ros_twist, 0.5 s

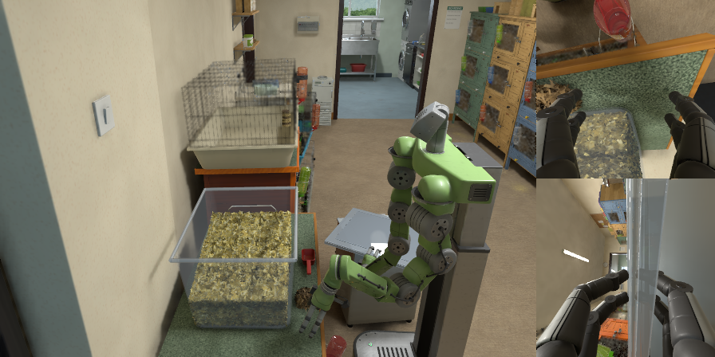R 90 -456 588, -46 -87 15, -7 -13 -99, 7, tips 18 -2 143, 18 22 146, -18 21 145, -18 -2 143. L 466 304 808, 35 -8 -93, 21 98 -1, 122, tips 18 69 147, 18 -69 147, -18 -68 147, -18 69 147. Camera 526 1436 1856, 7 -91 -41, -100 -7 -1

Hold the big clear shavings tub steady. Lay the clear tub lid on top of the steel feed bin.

right_twist: {linear: {x: 0.001, y: 0.000, z: -0.001}, angular: {x: 0.02, y: -0.02, z: 0.00}}
right_gripper: {position: 0.012}
right_thumb: {thumb_x: 0.000, thumb_y: -0.064, thumb_z: 0.049}
right_index: {index_x: 0.000, index_y: 0.088, index_z: 0.041}
right_middle: {middle_x: 0.000, middle_y: 0.086, middle_z: 0.040}
right_ring: {ring_x: 0.000, ring_y: -0.086, ring_z: 0.089}
left_twist: {linear: {x: 0.000, y: 0.000, z: 0.000}, angular: {x: 0.00, y: 0.00, z: 0.00}}
left_gripper: {position: 0.122}
left_thumb: {thumb_x: 0.000, thumb_y: 0.000, thumb_z: 0.000}
left_index: {index_x: 0.000, index_y: 0.000, index_z: 0.000}
left_middle: {middle_x: 0.000, middle_y: 0.000, middle_z: 0.000}
left_ring: {ring_x: 0.000, ring_y: 0.000, ring_z: 0.000}
